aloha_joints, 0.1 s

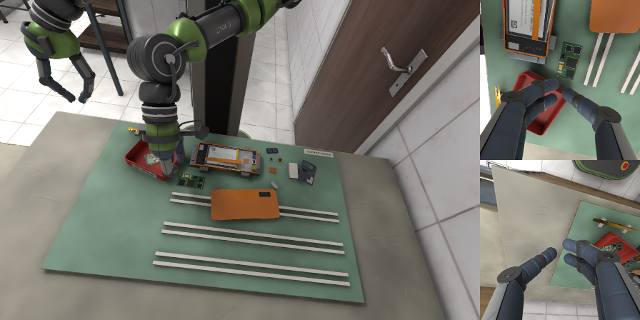R joints 8 -24 118 -32 -66 -105, 384 -302 980, 25 8 -97, -32 95 0, 8, tips 0 -13 145, 12 12 147, -12 12 147. L joints -38 15 71 -28 -62 -131, 503 -54 923, -9 5 -100, 99 7 -8, 4, tips 0 11 145, 12 -10 146, -12 -10 147. Torso joints 827. Base. Camera 797 59 1388, -57 7 -82, -6 99 13
[-0.663, 0.258, 1.234, -0.494, -1.089, -2.285, 0.04, 0.000, 0.011, 0.145, 0.012, -0.010, 0.146, -0.012, -0.010, 0.147, 0.140, -0.416, 2.055, -0.563, -1.145, -1.831, 0.06, 0.000, -0.013, 0.145, 0.012, 0.012, 0.147, -0.012, 0.012, 0.147, 0.827, 0.000, 0.000, 0.000]

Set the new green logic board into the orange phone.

[-0.629, 0.269, 1.186, -0.478, -1.023, -2.409, 0.04, 0.000, 0.011, 0.145, 0.012, -0.011, 0.147, -0.012, -0.010, 0.146, 0.140, -0.415, 2.055, -0.563, -1.145, -1.831, 0.06, 0.000, -0.013, 0.145, 0.012, 0.012, 0.147, -0.012, 0.012, 0.146, 0.827, 0.000, 0.000, 0.000]
